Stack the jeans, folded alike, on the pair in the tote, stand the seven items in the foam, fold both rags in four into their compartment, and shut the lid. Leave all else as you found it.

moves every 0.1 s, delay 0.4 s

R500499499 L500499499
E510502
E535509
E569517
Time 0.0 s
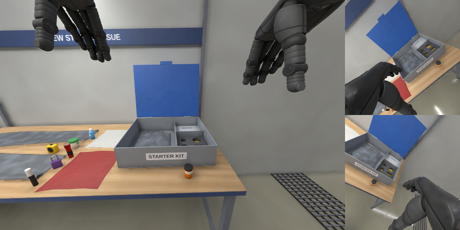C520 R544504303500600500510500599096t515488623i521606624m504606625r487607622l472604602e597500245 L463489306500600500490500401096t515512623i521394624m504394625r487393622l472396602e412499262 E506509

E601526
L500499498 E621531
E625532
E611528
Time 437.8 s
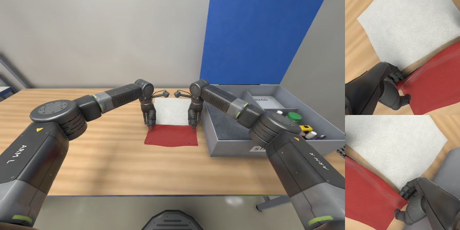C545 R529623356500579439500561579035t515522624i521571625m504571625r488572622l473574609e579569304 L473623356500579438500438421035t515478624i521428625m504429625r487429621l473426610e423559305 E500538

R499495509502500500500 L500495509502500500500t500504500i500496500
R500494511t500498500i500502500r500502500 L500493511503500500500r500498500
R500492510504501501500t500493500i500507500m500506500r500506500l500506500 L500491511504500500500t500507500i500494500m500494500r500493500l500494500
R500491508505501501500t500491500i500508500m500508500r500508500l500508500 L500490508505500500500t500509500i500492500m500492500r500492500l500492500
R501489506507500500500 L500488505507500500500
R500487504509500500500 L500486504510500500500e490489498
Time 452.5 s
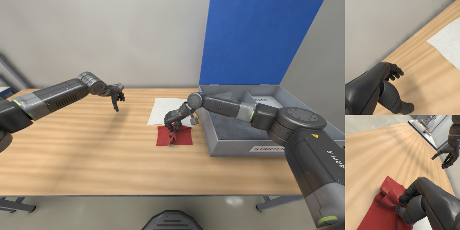C545 R501620346497600500400497504000t516527623i520543623m504543623r488547622l472584610e588563302 L425604382500600503500503400076t515499624i521408625m504408625r487407621l473407608e389552285 E500538

R501481499
R501482499500500499500
R501480499
R501481499
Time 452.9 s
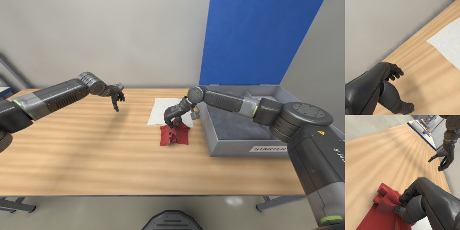C545 R501613346498600500400498504000t516527623i520543623m504543623r488547622l472584610e589559302 L425605382500600503500503400076t515499624i521408625m504408625r487407621l473407608e389552285 E500538

R501482499
R501482499
R500482499
R500484499
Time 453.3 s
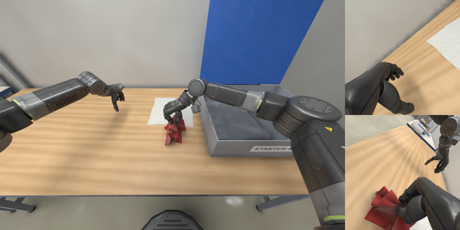C545 R501605346499600500400499504000t516528623i520543623m504543623r488547622l472584610e589554302 L425604382500600503500503400076t515499624i521408625m504408625r487407621l473407608e389552285 E500538

R501488499
R501491499
R501494499
R501496499
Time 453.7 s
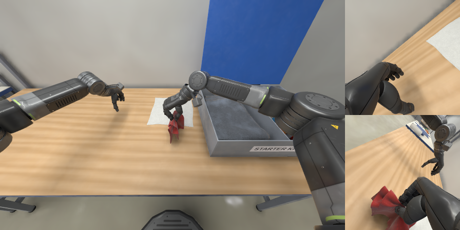C545 R501598346499600500400499504000t516528623i520543623m504543623r488547622l472584610e589551302 L425604382500600503500503400076t515499624i521408625m504408625r487407621l473407608e389552285 E500538

R501498499e499496500
hold
R501499499500500499500
hold
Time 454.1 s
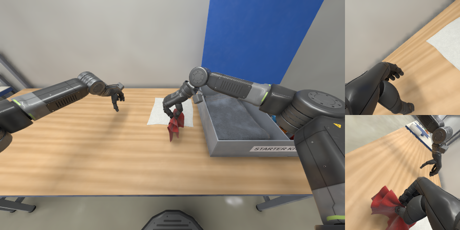C545 R501595346499600500400499504000t516528623i520543623m504543623r488547622l472584610e589550302 L425604382500600503500503400076t515499624i521408625m504408625r487407621l473407608e389552285 E500538

hold
hold
hold
hold
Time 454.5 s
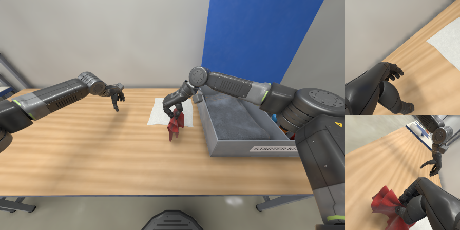C545 R501595346500600500400500504000t516528623i520543623m504543623r488547622l472584610e588548302 L425604382500600503500503400076t515499624i521408625m504408625r487407621l473407608e389552285 E500538

R502499499
hold
hold
hold
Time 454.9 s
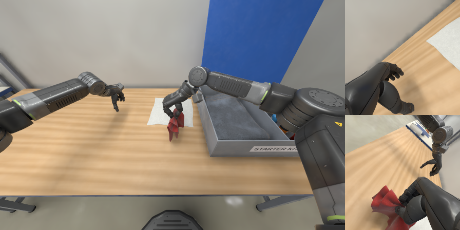C545 R501595346500600500400500504000t516528623i520543623m504543623r488547622l472584610e588548302 L425604382500600503500503400076t515499624i521408625m504408625r487407621l473407608e389552285 E500538

hold
hold
hold
hold
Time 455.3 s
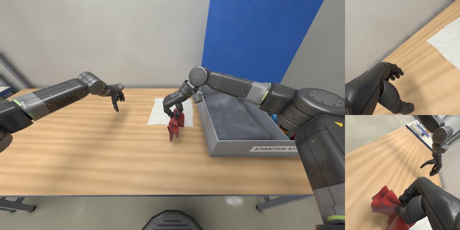C545 R501595346500600500400500504000t516528623i520543623m504543623r488547622l472584610e588548302 L425604382500600503500503400076t515499624i521408625m504408625r487407621l473407608e389552285 E500538

hold
R501493499
R501486499
R502477499
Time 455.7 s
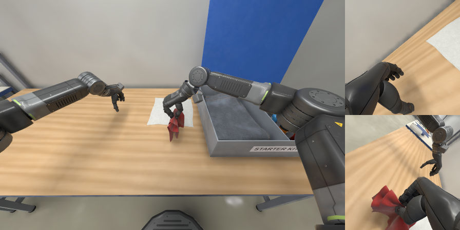C545 R501595346500600500400500504000t516528623i520543623m504543623r488547622l472584610e588548302 L425604382500600503500503400076t515499624i521408625m504408625r487407621l473407608e389552285 E500538

R503472499
R504469500
R505469500
R506470501e499485498
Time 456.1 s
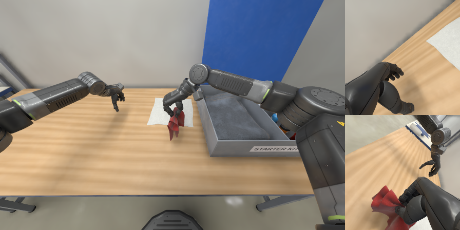C545 R502592346500600500400500504000t516528623i520543623m504543623r488547622l472584610e588547302 L425604382500600503500503400076t515499624i521408625m504408625r487407621l473407608e389552285 E500538

R508471501e499485498
R511473502500499499500e498485498
R515473504500499498500e499486497
R519477505500500497500e499488498
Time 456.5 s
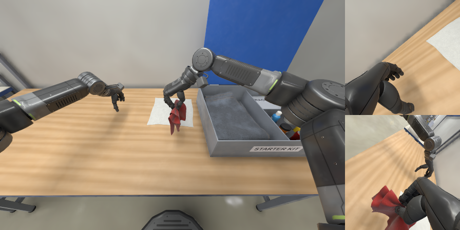C545 R503580346500600500400500504000t516528623i520543623m504543623r488547622l472584610e588543302 L425604382500600503500503400076t515499624i521408625m504408625r487407621l473407608e389552285 E500538

R520479506500500497500
R517484505500500498500
R513488503500500498500
hold
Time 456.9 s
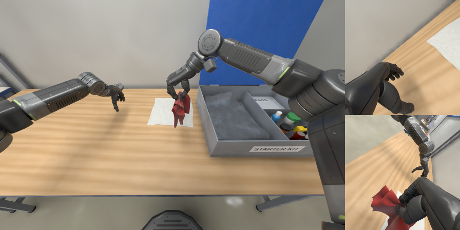C545 R508570348502600500400502503000t516528623i520543623m504543623r488547622l472584610e588537301 L425604382500600503500503400076t515499624i521408625m504408625r487407621l473407608e389552285 E500538

R503497499
R501499499
hold
hold
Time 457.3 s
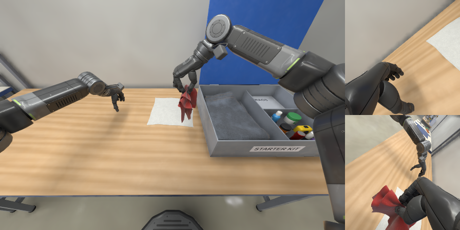C545 R514564350505600500400505503000t516528623i520543623m504543623r488547622l472584610e589533300 L425604382500600503500503400076t515499624i521408625m504408625r487407621l473407608e389552285 E500538

B500499500
B501493500
B503483500
B506472500
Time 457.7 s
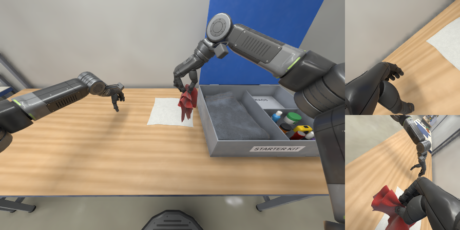C545 R514564350505600500400505503000t516528623i520543623m504543623r488547622l472584610e589533300 L425604382500600503500503400076t515499624i521408625m504408625r487407621l473407608e389552285 E500538

B508463500
B510453500
B511446501
B512441501
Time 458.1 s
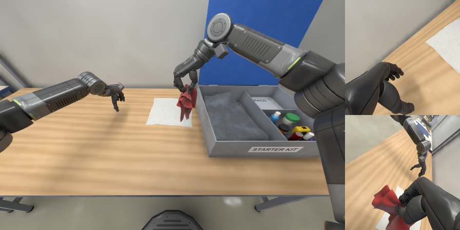C545 R515564350506600500400506503000t516528623i520543623m504543623r488547622l472584610e589533300 L426605382501600503500503400076t515499624i521408625m504408625r487407621l473407608e390552286 E500538

B513436501
B513433500
B514431500
B514431500
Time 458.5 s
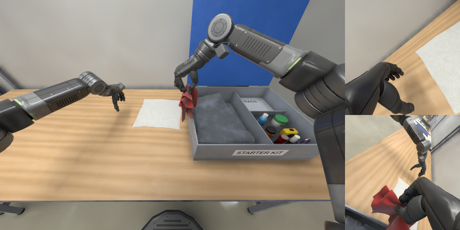C545 R515564350505600500400505504000t516528623i520543623m504543623r488547622l472584610e586533299 L426604382500600503500503400076t515499624i521408625m504408625r487407621l473407608e387552285 E500538

B514432501
B513436501
B512441501
B511446500
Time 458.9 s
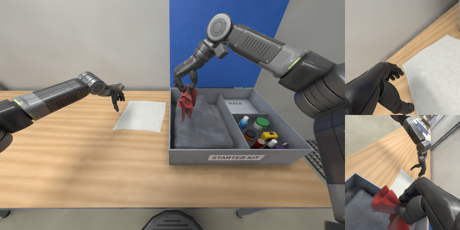C545 R514564350505600500400505503000t516528623i520543623m504543623r488547622l472584610e585533299 L426604382500600503500503400076t515499624i521408625m504408625r487407621l473407608e386552285 E500538

B509455500
B508462500
B506472500
B504482500
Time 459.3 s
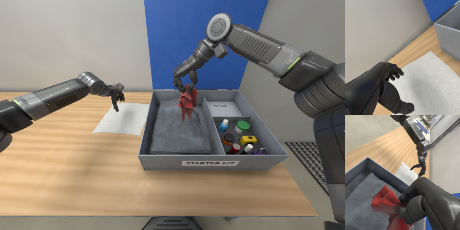C545 R514564350505600500400505503000t516528623i520543623m504543623r488547622l472584610e588533299 L425604382500600503500503400076t515499624i521408625m504408625r487407621l473407608e388552285 E500538

B501492500
hold
hold
hold
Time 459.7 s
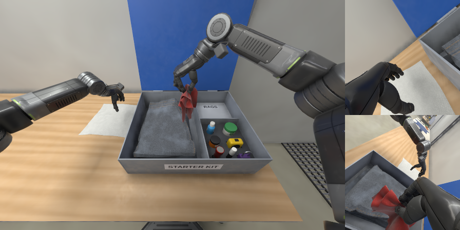C545 R514564350505600500400505503000t516528623i520543623m504543623r488547622l472584610e586533299 L425604381500600503500503400076t515499624i521408625m504408625r487407621l473407608e387552285 E500538

hold
hold
hold
hold
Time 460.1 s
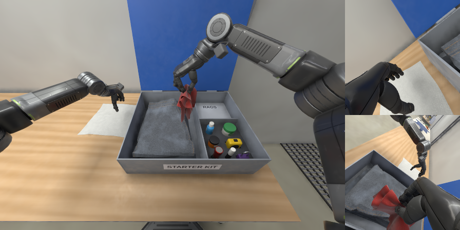C545 R514564350505600500400505503000t516528623i520543623m504543623r488547622l472584610e589533300 L425604382500600503500503400076t515499624i521408625m504408625r487407621l473407608e389552285 E500538

hold
hold
hold
hold
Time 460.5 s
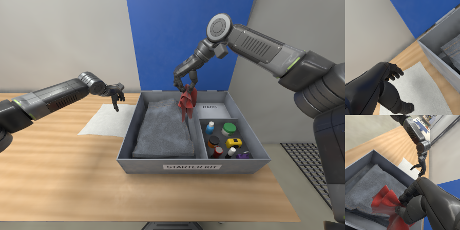C545 R514564350505600500400505503000t516528623i520543623m504543623r488547622l472584610e588533299 L425604382500600503500503400076t515499624i521408625m504408625r487407621l473407608e389552285 E500538

hold
hold
hold
hold
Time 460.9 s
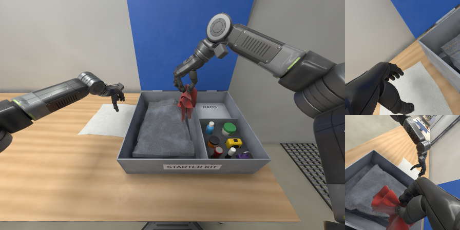C545 R514564350505600500400505503000t516528623i520543623m504543623r488547622l472584610e589533300 L425604382500600503500503400076t515499624i521408625m504408625r487407621l473407608e389552285 E500538

hold
hold
hold
hold
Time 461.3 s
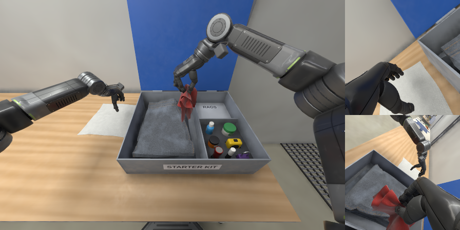C545 R514564350505600500400505503000t516528623i520543623m504543623r488547622l472584610e589533300 L425604382500600503500503400076t515499624i521408625m504408625r487407621l473407608e389552285 E500538

hold
R504499501
R507499504
R512500509500500499500
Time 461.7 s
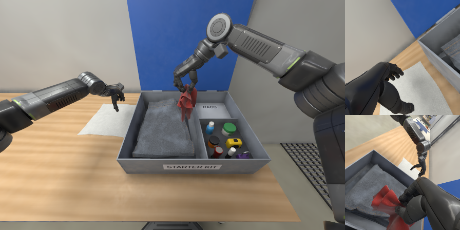C545 R514564350505600500400505503000t516528623i520543623m504543623r488547622l472584610e589533300 L425604382500600503500503400076t515499624i521408625m504408625r487407621l473407608e389552285 E500538

R516501511500500498500
R520501514500500498500
R522502515500500498500
R523502515500500498500
